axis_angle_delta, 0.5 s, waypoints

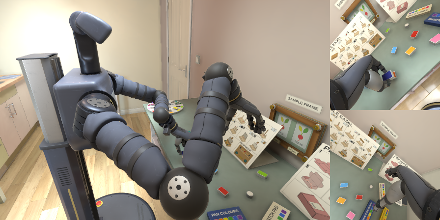R 521 -283 291, 0 0 -100, 100 0 0, 96, tips 15 -12 123, 21 106 124, 4 106 125, -13 107 122, -28 104 102. L 410 -71 67, 1 0 -100, -98 19 -1, 10, tips 15 -29 124, 15 -64 125, 7 -44 64, -10 -41 57, -21 -41 52. Base. Camera 158 -736 604, 21 89 -41, 97 -24 -2

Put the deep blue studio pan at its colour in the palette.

right position: 0.0 0.0 0.0
left position: 1.0 12.8 -0.1; rotation: 0.10 0.10 0.99 2.8; gripper: 0.0; thumb: 0.2 -1.4 -0.4; index: 0.2 1.3 -0.4; middle: 0.0 -0.1 -0.1; ring: -0.1 -0.3 -0.2; little: 0.0 0.0 0.0
base: 0.0 0.0 0.0
